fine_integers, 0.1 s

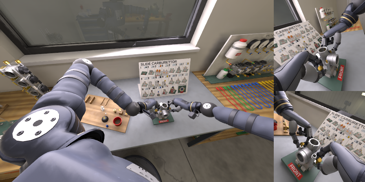R 514 26 81, -13 33 -93, 46 85 24, 6, tips 7 36 123, 23 52 123, 7 62 126, -10 40 59, -21 40 54. L 451 103 81, 22 -34 -91, -97 4 -24, 8, tips 23 -36 124, 24 -61 125, 5 -56 122, -9 -40 59, -21 -39 54. Base. Head 32 48. Camera 117 42 632, 56 36 -74, 54 -84 0
51424,2605,8108,-6641,-28203,-4388,638,675,3570,12299,2336,5244,12315,746,6171,12638,-991,4008,5932,-2126,3995,5380,45084,10326,8084,20319,-22071,6263,759,2309,-3600,12396,2379,-6117,12536,535,-5601,12232,-948,-3977,5933,-2090,-3921,5387,0,0,0,5660,8383

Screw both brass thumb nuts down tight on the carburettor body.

51374,2866,8212,-10879,-27326,-4963,0,2175,5970,11399,2180,4872,12144,485,4323,11728,-993,4107,5717,-2118,4090,5232,44906,10245,8170,16511,-24307,5874,0,1409,-5900,11396,2179,-4717,12036,635,-5402,12232,-950,-4081,5722,-2090,-4021,5187,-7,0,-2,5654,8383
